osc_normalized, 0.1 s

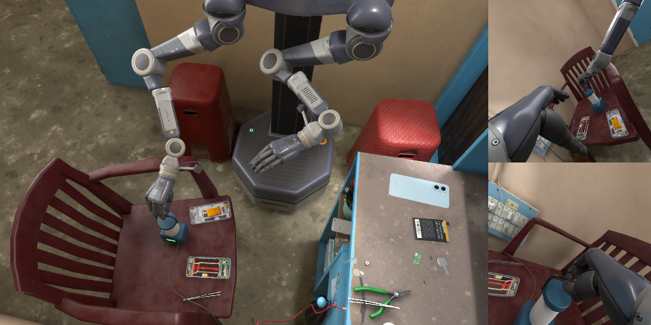R 601 -339 638, 49 1 -87, 86 -18 48, 0, tips 16 39 122, 17 52 123, 6 44 71, -10 40 63, -21 39 57. L 399 -19 762, 28 -41 -87, -50 70 -50, 96, tips 15 12 123, 21 -106 124, 4 -106 125, -13 -107 122, -28 -104 102. Camera 978 71 1768, -49 -14 -86, -21 98 -4

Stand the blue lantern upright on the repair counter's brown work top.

[0.000, 0.000, 0.000, 0.000, 0.000, 0.000, 0.87, 0.000, 0.000, 0.000, -0.001, 0.006, 0.003, 0.000, 0.000, 0.000, 0.000, 0.000, 0.000, 0.000, 0.000, 0.000, 0.000, 0.000, 0.000, 0.000, 0.000, 0.000, -1.00, 0.000, 0.000, 0.000, 0.000, 0.000, 0.000, 0.000, 0.000, 0.000, 0.000, 0.000, 0.000, 0.000, 0.000, 0.000]
